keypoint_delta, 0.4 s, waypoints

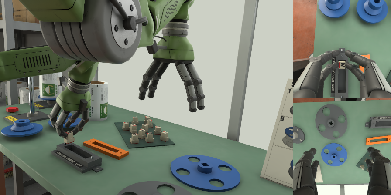R 63 122 566, 0 100 0, -76 0 65, 126, tips 18 -74 147, 18 74 147, -18 74 147, -18 -74 147. L -231 257 691, -31 91 28, 66 -1 75, 12, tips 18 14 146, 18 -14 147, -18 -15 147, -18 15 147. Base. Camera 335, 1 21 98, 100 -5 0

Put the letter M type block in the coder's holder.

R500500500 L500501500495500496501499503t500500500i500500499m500506498r500494498 B500500500
